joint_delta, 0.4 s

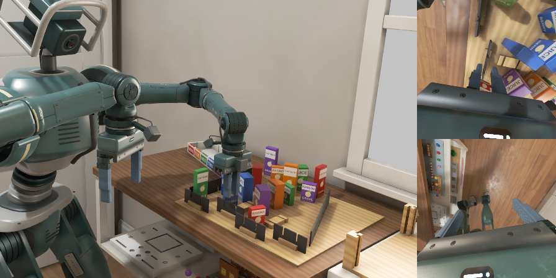R joints 112 54 -91 120 -70 98 -112, 364 -202 243, 0 0 -100, 0 -100 0, 110. L joints 88 48 -93 100 -93 86 -154, 473 227 88, 1 0 -100, 44 90 1, 21. Torso joints 393. Base. Camera 866 -1038 647, -33 90 -29, 93 36 4

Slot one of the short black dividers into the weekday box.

L460494484488467459500500 B500500500
